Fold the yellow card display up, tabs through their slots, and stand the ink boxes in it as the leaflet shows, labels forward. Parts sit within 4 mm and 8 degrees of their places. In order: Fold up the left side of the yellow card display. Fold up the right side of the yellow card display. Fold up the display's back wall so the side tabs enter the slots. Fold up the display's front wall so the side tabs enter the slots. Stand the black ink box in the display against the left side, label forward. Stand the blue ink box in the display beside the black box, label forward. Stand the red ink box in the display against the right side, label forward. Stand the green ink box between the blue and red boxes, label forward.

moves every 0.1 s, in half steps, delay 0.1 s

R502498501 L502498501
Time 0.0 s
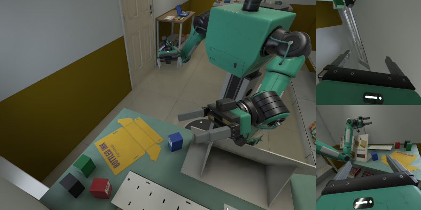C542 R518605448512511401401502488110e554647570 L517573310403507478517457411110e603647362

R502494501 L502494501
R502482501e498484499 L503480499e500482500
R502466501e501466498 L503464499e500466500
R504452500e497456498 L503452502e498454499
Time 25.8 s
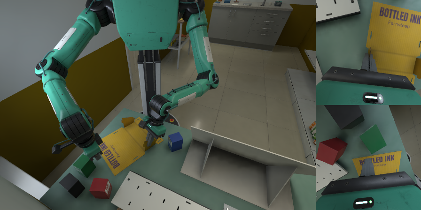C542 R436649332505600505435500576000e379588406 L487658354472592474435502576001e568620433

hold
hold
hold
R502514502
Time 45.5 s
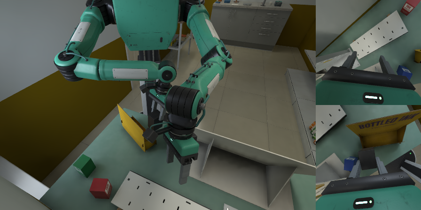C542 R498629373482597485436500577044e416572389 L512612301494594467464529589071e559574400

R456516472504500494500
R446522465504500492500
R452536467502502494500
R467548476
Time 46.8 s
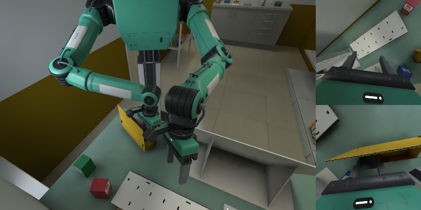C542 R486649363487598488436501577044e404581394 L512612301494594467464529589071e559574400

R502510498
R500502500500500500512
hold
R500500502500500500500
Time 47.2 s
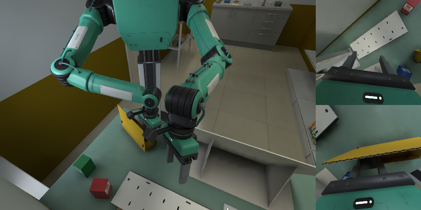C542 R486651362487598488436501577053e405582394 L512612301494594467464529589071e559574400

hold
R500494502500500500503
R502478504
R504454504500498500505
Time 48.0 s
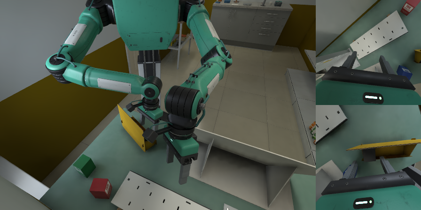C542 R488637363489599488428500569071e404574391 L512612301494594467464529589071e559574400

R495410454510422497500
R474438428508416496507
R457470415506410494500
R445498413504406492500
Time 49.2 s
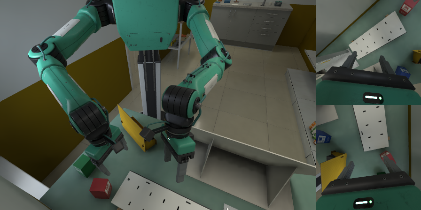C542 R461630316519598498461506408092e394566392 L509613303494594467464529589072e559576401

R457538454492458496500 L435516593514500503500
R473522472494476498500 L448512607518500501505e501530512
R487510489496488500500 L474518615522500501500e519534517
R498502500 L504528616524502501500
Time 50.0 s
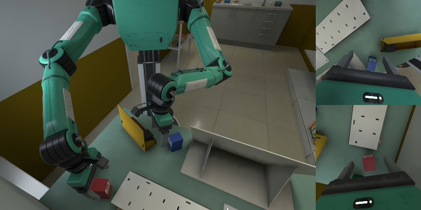C542 R451639304524597499495500400092e402570391 L501626344493599490464506593091e570594411

L549560547508500500500
L532540530
L517518515
L506506508
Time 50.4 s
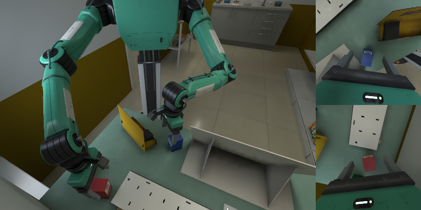C542 R451639304524597499495500400092e402570391 L511638354492600496464501593091e580602420

hold
hold
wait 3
L500498500
hold
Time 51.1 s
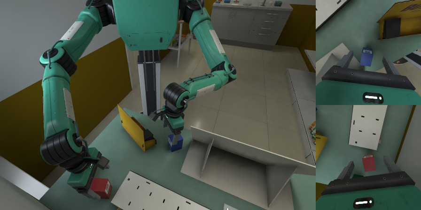C542 R451639304524597499495500400092e402570391 L511639354492600497464500593091e581602421

hold
L502512502
L502528500500500500492
L502542500
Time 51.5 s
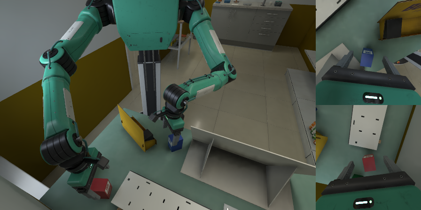C542 R451639304524597499495500400092e402570391 L511641354492600497464500593091e581603421

L500546500500500500486
L500540502
L500528502
L500514502
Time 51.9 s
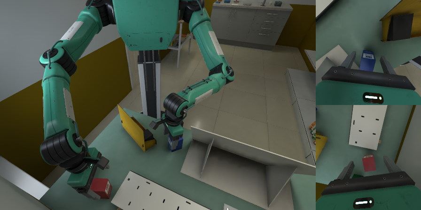C542 R451639304524597499495500400092e402570391 L511651354492600497464500593076e580605423

hold
hold
L500504502
L500508502500500500460
L500506504500500500460
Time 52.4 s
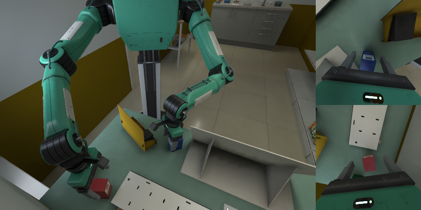C542 R451639304524597499495500400092e402570391 L511652354492600497464500593076e579606423

R502496504 L502502504500500500460
L502498502500500500460
L502494502500502500490
R500498504 L500476504500504500490
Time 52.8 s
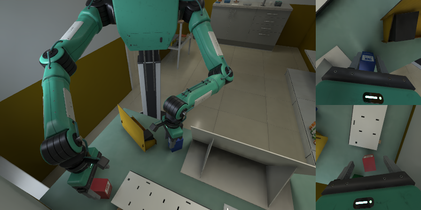C542 R451639305524597499495500400092e402570391 L511653354492600497464500593044e579607424

L496454508498510500490
L489432517494532502500
L482422527492556502500
L480426529492568500500
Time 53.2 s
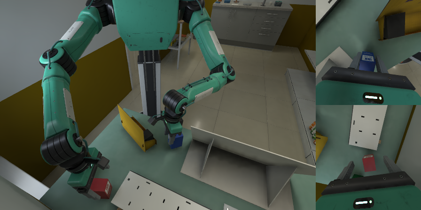C542 R451639304524597499495500400092e402570391 L510645355491600496475502597044e581604422

L480440529492572498500
L480454527490572497500
L483462525490572499500
L485468525490572499500
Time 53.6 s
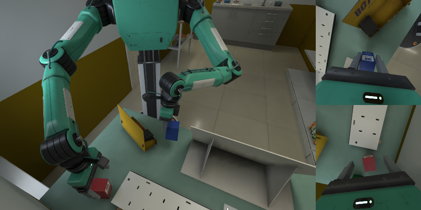C542 R451639305524597499495500400092e402570391 L506632361490599493528509596044e585597419

L485472523488570497500
L485478523488570497500
L485482523488570497500
L485486523488572497500
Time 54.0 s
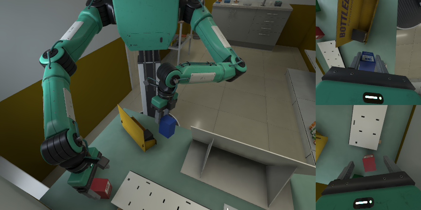C542 R451639305524597499495500400092e402570391 L502626366487599491573515567044e587592417

L485488521486572495500
L485492523486570495500
L485496525486570495500
L485500525486570495500
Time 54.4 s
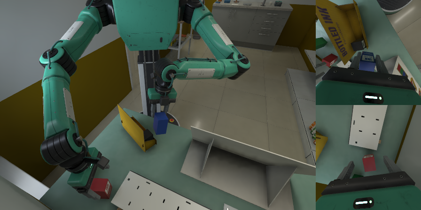C542 R451639305524597499495500400092e402570391 L499625370485598489597516518044e589588416

L483502525486570495500
L483506525484572493500
L483510525484570493500
L482516529484566493500
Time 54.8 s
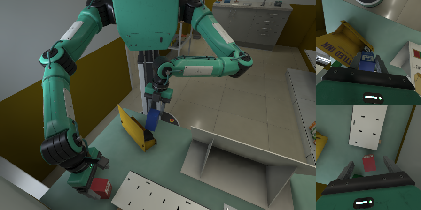C542 R451639305524597499495500400092e402570391 L495626375484598487593511464044e590585415

L482518529486560495500
L485514523490546495500
L491510516494528498500
L495504510496514500500
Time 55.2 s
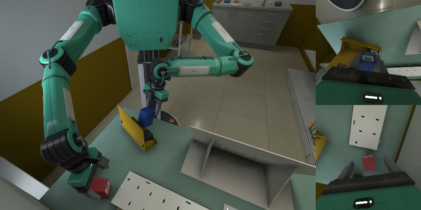C542 R451639305524597499495500400092e402570391 L492629380482597485571502430044e590584414

hold
hold
hold
L484502493504502496500
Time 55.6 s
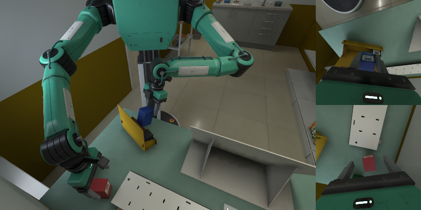C542 R451639305524597499495500400092e402570391 L491630382481597484564500423044e590584414

L469508486507504490500
L469530486504504492500
L478550491502504496500
L490558497
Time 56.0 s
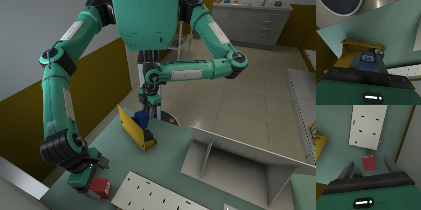C542 R451640304524597499495500400092e402570391 L485636379486598489562500422044e583584411

L496554500
L500548498500498498500
L498544498502500496500
L496534498506500492500
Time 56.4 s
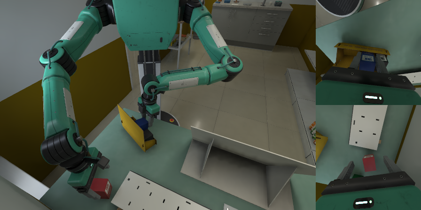C542 R451639305524597499495500400092e402570391 L484646378487599490562500421044e580589412

L496524500509500488500
L498512500507500490500
hold
hold
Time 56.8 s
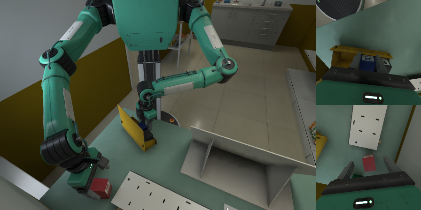C542 R451639304524597499495500400092e402570391 L483653377494600495562500421044e574591411

hold
R506510504 L504500500502498496500
R510526505500500500491 L504502496504496492500
R512542507 L502506496504496494500
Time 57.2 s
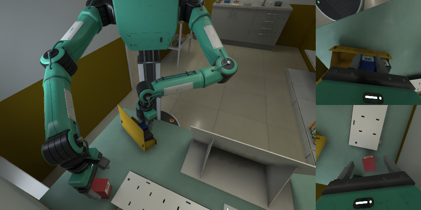C542 R452641305524597499495500400092e403571391 L484653377496600496563499422044e574591410

R512546507498498500485 L502506500502498498500
R510538505 L502506502
R506526504500500500500 L502508502500500500510
R502512502 L502508502500500500505
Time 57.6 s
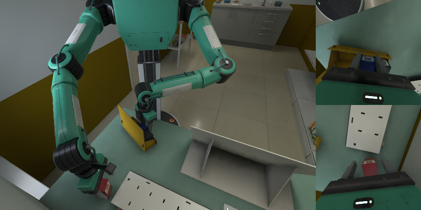C542 R454650305524597499496500400076e408575391 L484653376498600498563500423044e572590410

R500502502
hold
L502496502
L506490506
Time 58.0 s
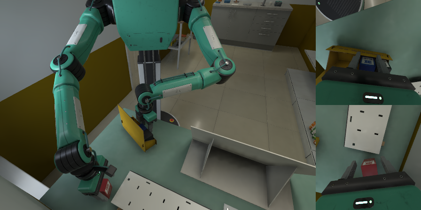C542 R454652305524597499495500400076e409576391 L484655376498600498564500423049e572591410

L509482511500500500504
L510472509
L508466506500500500503
L504466504
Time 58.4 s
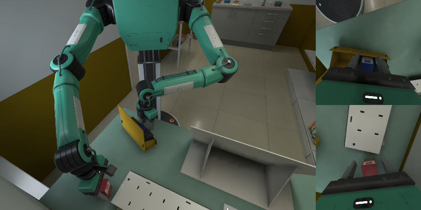C542 R454652305524597499495500400076e409576391 L485651378498600498564500423053e574590410

L504472506
L502484504
L502494502
hold
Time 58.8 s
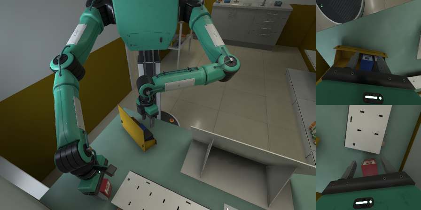C542 R454652305524597499495500400076e409576391 L486646378498600498563500423056e575587409

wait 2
R498496504500500500460 L502496502500500500503
R498496504500500500460 L514482499498494498500
R500494504498500500460 L528468494494486496503
R502474504498500500460 L551452487492480494500
